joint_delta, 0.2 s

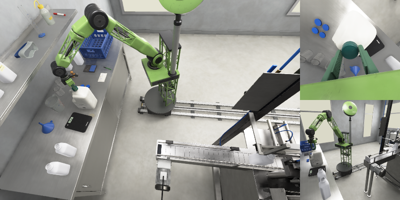R joints -13 34 94 0 52 167, 856 179 1179, 0 0 -100, -44 90 0, 46. Torso joints 740. Camera 407 1116 2177, -11 -51 -85, -95 31 -6

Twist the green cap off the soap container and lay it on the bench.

R500511510500480498491 T498
